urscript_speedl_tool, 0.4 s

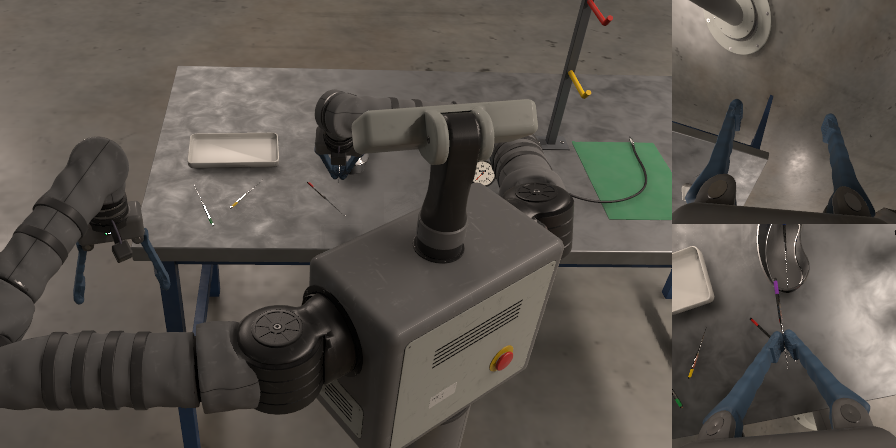R 50 1004 1384, 3 89 46, 100 -1 -6, 1. L -320 913 909, 0 100 0, -96 0 -28, 124. Camera 1090, 3 64 77, 100 -4 0

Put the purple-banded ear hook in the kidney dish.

speedl(in_tool([0.205, 0.019, 0.097, -0.07, -0.01, 0.12]), a=5) # right
rq_move(255) # right
speedl(in_tool([0.000, 0.000, 0.000, 0.00, 0.00, 0.00]), a=5) # left
rq_move(0) # left
